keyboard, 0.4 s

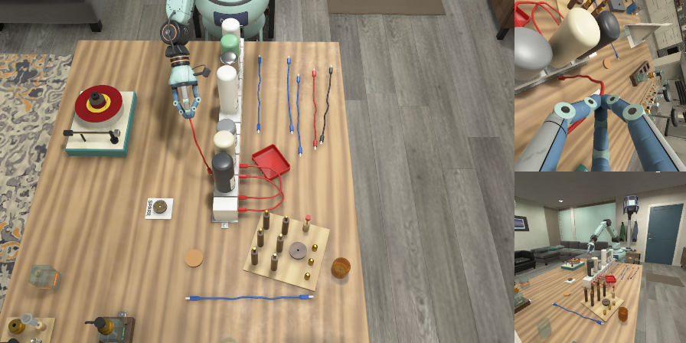R -224 1195 905, 15 58 -80, -81 -39 -44, 0, tips 0 -6 148, 4 3 149, -6 5 148. Base. Camera 1469, 0 87 50, 100 0 0

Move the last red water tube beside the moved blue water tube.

> d27 r81 w43 k7 e4 l2 z40 thumb 0 6 -6 index -8 -4 -10 middle 7 -4 -10
